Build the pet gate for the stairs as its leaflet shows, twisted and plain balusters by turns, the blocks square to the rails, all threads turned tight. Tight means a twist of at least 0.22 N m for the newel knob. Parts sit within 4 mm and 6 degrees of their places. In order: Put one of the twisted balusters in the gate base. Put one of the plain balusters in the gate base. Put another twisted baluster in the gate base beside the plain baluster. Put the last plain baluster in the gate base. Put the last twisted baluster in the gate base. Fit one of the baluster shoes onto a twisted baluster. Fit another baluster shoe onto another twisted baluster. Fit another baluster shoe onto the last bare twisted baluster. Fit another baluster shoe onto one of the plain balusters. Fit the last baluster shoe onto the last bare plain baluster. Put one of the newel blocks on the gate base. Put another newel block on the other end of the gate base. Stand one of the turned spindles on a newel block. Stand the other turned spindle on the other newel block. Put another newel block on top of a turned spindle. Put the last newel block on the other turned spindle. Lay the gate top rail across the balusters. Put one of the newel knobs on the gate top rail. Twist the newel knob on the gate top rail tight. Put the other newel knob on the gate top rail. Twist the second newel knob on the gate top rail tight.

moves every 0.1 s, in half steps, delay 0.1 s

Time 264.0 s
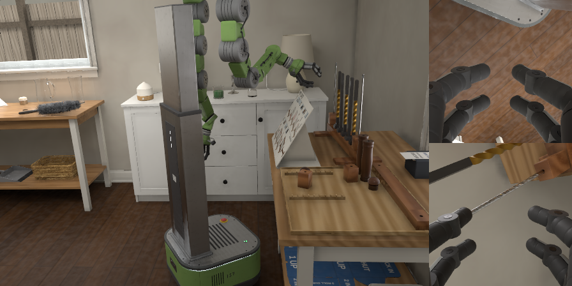C519 R626587750584553490454580539054t519465647i518535647m482535646r482465646e533573694 L466702782469593483435466432020t518518646i518482646m482482646r482518646e473581750

R497490495467478499500
R497492495470478497500
R497494495470478497500
R497494497469476499500
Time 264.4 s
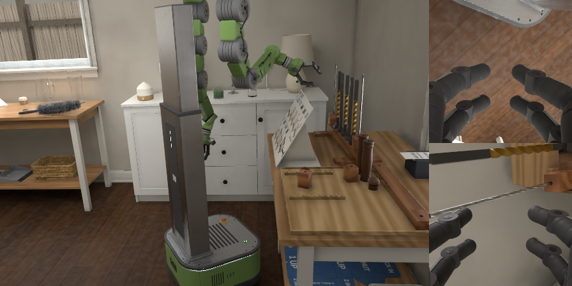C519 R626586750586550492451587511054t519465647i518535647m482535646r482465646e532573692 L466702782469593483435466432020t518518646i518482646m482482646r482518646e473581750

R497494497467476499500
R499496496467478499500
R499496496470478497500
R497496495470478497500
